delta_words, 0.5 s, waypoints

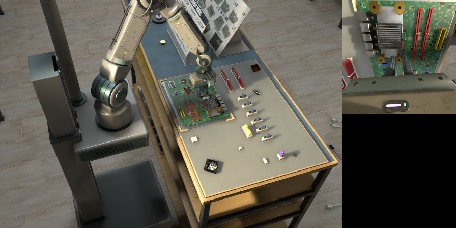R 134 1185 1164, 0 100 0, -92 0 -39, 17. Base. Camera 1257, 0 75 66, 100 1 0

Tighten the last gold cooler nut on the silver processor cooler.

R left 1 up 1 near 1 cw 35 close 17 B500500500
